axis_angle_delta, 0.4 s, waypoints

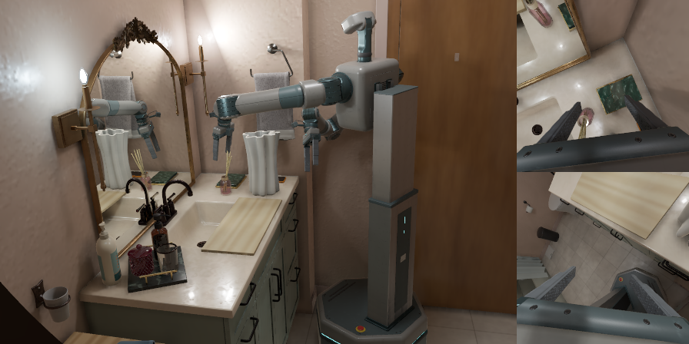R 170 252 184, -35 41 -84, 75 -42 -52, 128. L 659 395 185, 22 2 -98, 27 -96 4, 102. Base. Camera -1256 1882 958, 70 -63 -34, -69 -72 -6

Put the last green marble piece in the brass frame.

right position: 0.0 0.0 0.0; rotation: -0.08 -0.47 -0.88 0.9
left position: -4.9 3.7 9.0; rotation: 0.11 -0.99 0.06 10.1; gripper: 11.0
base: 0.0 0.0 0.0
